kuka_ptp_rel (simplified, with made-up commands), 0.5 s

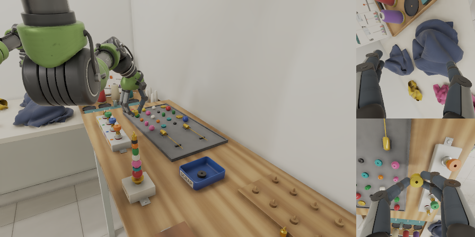R joints -27 -1 97 -31 -71 -128, 486 -77 108, 0 0 -100, -93 37 0, 19, tips 0 -18 145, 12 18 146, -12 17 146. L joints 28 8 94 -6 -108 -8, 520 467 148, 49 27 -83, -80 -25 -55, 126, tips 0 75 145, 12 -74 147, -12 -74 147. Torso joints 812. Base. Camera -157 -542 419, 84 37 -40, 41 -91 1

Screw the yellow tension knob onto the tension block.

R: PTP_REL {A1 -9.93, A2 11.53, A3 -13.52, A4 0.06, A5 1.93, A6 0.63}
R: GRIP(3.9)
R: SET_index({index_x 0.0, index_y 0.1, index_z 0.0})
R: SET_middle({middle_x 0.0, middle_y 0.1, middle_z 0.7})
L: PTP_REL {A1 0.02, A2 -0.04, A3 0.07, A4 0.00, A5 -0.01, A6 -0.02}
